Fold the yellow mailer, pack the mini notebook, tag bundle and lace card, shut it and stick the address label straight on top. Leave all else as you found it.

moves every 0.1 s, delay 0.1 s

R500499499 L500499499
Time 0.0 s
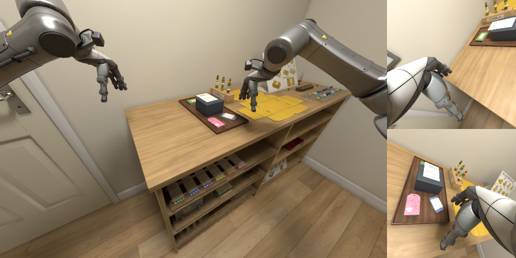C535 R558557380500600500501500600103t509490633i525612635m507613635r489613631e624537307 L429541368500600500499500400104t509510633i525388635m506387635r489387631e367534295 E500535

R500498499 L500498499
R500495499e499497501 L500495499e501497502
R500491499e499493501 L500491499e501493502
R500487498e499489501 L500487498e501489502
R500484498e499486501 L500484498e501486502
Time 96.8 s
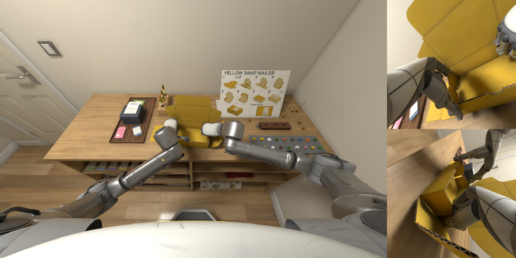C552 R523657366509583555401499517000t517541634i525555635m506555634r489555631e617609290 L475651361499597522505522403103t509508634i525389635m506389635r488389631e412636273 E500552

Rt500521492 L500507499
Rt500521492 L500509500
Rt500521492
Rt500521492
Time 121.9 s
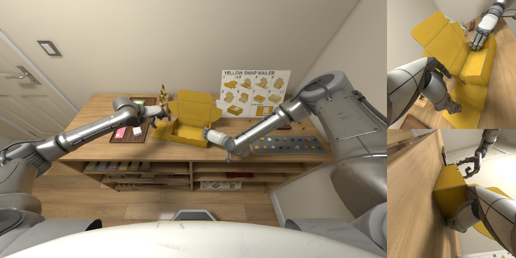C552 R525662366492568573408467520011t516535634i523562633m507564635r489569632e599560328 L456643374514599510416517448049t511495634i517407634m507453580r489457571e371592290 E500552

Ri501500500r500499499 L492506505500515500500t501495495i499504495
L492506505500514500500t501496495i500502497
L492507506499514501500t500498500i501503499
L492507506499514501500t500494500i501506499m500500497r500499498
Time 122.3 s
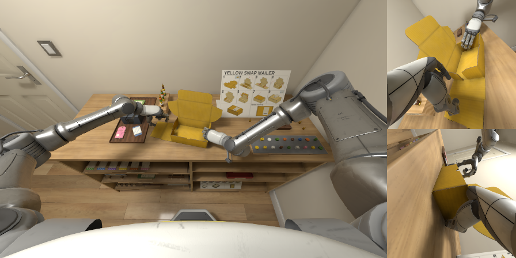C552 R525662366492568573408467520011t516535634i524562633m507564635r489569632e599559328 L452646376515599506407516467036t513486627i516414627m507453580r489457571e372587295 E500552

Ri500500501r500499500 L493506506500514501500t500499498i500500499m500501500r500499500
L492507505500514501500t500499500i500501500m500501500
L492507506500514500500t500502498i500496500m500500502r500500501
L492507506499514500500i500498500
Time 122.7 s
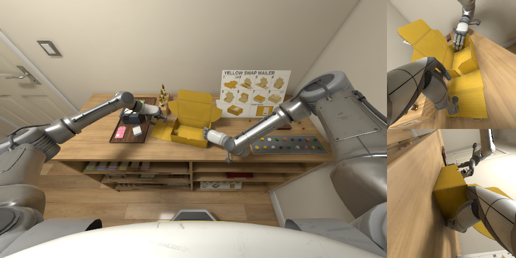C552 R525662366492568573408467520011t516535634i524562634m507564635r489569632e599559328 L449650378515599503402515489032t514483626i517417627m507454580r489456571e378588302 E500552

L493507506500515501500
Rm499497500 L493507505500515501500
L493508505500514501500
Ri499500499 L494512505500512501500
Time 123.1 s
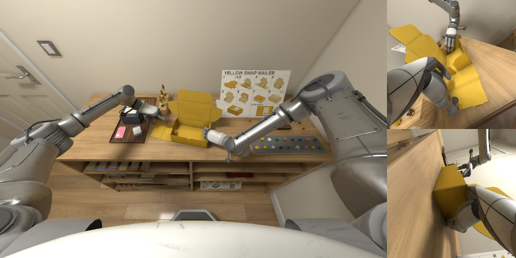C552 R525662366492568573408467520011t516535634i524562634m506564636r489569632e599559328 L445653381515599499402515510034t514484625i517415626m507453581r489456571e386588308 E500552

Rm500498499r500499500 L495518504500510501500
L497523502
Rm500498498 L500524500499502501500
L501516499
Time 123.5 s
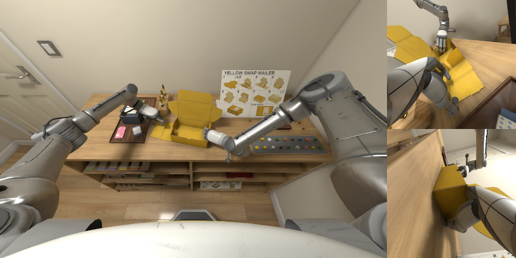C552 R525662365492568573408467520011t516535634i523562633m506564636r489569632e599559328 L443661382515599497404515522034t514484625i517415626m507453581r489456571e393592312 E500552

L501506499
Rm501498499 L502501499
Ri501500500 L505501498
L508501498e503499501
